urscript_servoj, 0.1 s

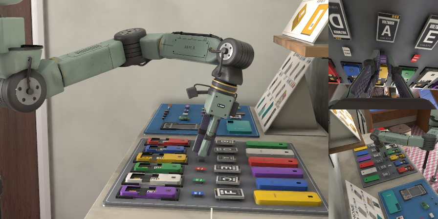R joints -42 105 91 93 -118 -99 -51, 690 -47 44, -29 1 -96, -1 -100 0, 15. Torso joints 588. Base. Camera 551 -1239 369, 3 98 -19, 100 -3 1
servoj([-0.7391, 1.8338, 1.5836, 1.6270, -2.0608, -1.7359, -0.8872])
rq_move(224)
set_torso([0.588])
set_base([0.000, 0.000, 0.0000])

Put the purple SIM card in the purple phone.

servoj([-0.7358, 1.8680, 1.5628, 1.6921, -2.0834, -1.7058, -0.9399])
rq_move(230)
set_base([0.000, 0.000, -0.0002])
